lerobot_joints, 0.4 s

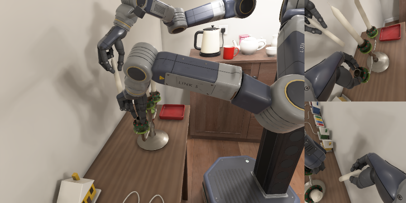R joints -9 86 -60 49 51 -75 25, 630 122 1104, 0 0 -100, 89 46 0, 11, tips 15 32 125, 24 58 125, 6 58 126, -10 41 61, -21 40 55. L joints 52 63 -65 76 82 -79 -46, 551 241 970, 0 0 -100, -50 87 0, 29, tips 14 -25 125, 24 -68 125, 6 -68 125, -9 -40 62, -22 -40 56. Torso joints 618. Base. Camera 465 731 1288, 7 -88 -48, -99 -2 -11
{"right_j1.pos": -8.9, "right_j2.pos": 85.9, "right_j3.pos": -60.4, "right_j4.pos": 49.2, "right_j5.pos": 50.8, "right_j6.pos": -75.1, "right_j7.pos": 24.7, "right_grip.pos": 11, "right_thumb_x.pos": 15.3, "right_thumb_y.pos": 32.2, "right_thumb_z.pos": 124.5, "right_index_x.pos": 24.1, "right_index_y.pos": 57.7, "right_index_z.pos": 125.4, "right_middle_x.pos": 5.8, "right_middle_y.pos": 58.2, "right_middle_z.pos": 125.7, "right_ring_x.pos": -9.7, "right_ring_y.pos": 41.3, "right_ring_z.pos": 61.4, "right_little_x.pos": -21.2, "right_little_y.pos": 40.0, "right_little_z.pos": 55.4, "left_j1.pos": 51.6, "left_j2.pos": 62.6, "left_j3.pos": -64.6, "left_j4.pos": 75.7, "left_j5.pos": 82.4, "left_j6.pos": -79.0, "left_j7.pos": -46.1, "left_grip.pos": 30, "left_thumb_x.pos": 14.4, "left_thumb_y.pos": -24.8, "left_thumb_z.pos": 124.8, "left_index_x.pos": 23.7, "left_index_y.pos": -68.5, "left_index_z.pos": 125.2, "left_middle_x.pos": 5.7, "left_middle_y.pos": -68.2, "left_middle_z.pos": 125.3, "left_ring_x.pos": -9.5, "left_ring_y.pos": -39.7, "left_ring_z.pos": 61.6, "left_little_x.pos": -21.7, "left_little_y.pos": -40.0, "left_little_z.pos": 56.4, "t1.pos": 618.0, "forward.pos": 0.0, "left.pos": 0.0, "turn_left.pos": 0.0}

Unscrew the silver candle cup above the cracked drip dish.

{"right_j1.pos": -8.9, "right_j2.pos": 85.9, "right_j3.pos": -60.4, "right_j4.pos": 49.4, "right_j5.pos": 50.8, "right_j6.pos": -75.1, "right_j7.pos": 24.8, "right_grip.pos": 0, "right_thumb_x.pos": 14.9, "right_thumb_y.pos": 36.1, "right_thumb_z.pos": 123.6, "right_index_x.pos": 23.1, "right_index_y.pos": 56.0, "right_index_z.pos": 125.0, "right_middle_x.pos": 5.7, "right_middle_y.pos": 55.7, "right_middle_z.pos": 124.7, "right_ring_x.pos": -9.8, "right_ring_y.pos": 41.4, "right_ring_z.pos": 61.3, "right_little_x.pos": -20.9, "right_little_y.pos": 39.9, "right_little_z.pos": 55.3, "left_j1.pos": 37.3, "left_j2.pos": 71.2, "left_j3.pos": -62.9, "left_j4.pos": 49.9, "left_j5.pos": 95.3, "left_j6.pos": -99.3, "left_j7.pos": -91.2, "left_grip.pos": 9, "left_thumb_x.pos": 14.7, "left_thumb_y.pos": -31.4, "left_thumb_z.pos": 124.8, "left_index_x.pos": 23.7, "left_index_y.pos": -65.3, "left_index_z.pos": 125.2, "left_middle_x.pos": 6.2, "left_middle_y.pos": -63.2, "left_middle_z.pos": 125.3, "left_ring_x.pos": -9.5, "left_ring_y.pos": -40.6, "left_ring_z.pos": 65.9, "left_little_x.pos": -20.6, "left_little_y.pos": -38.9, "left_little_z.pos": 60.0, "t1.pos": 618.0, "forward.pos": -0.1, "left.pos": 0.2, "turn_left.pos": 0.0}
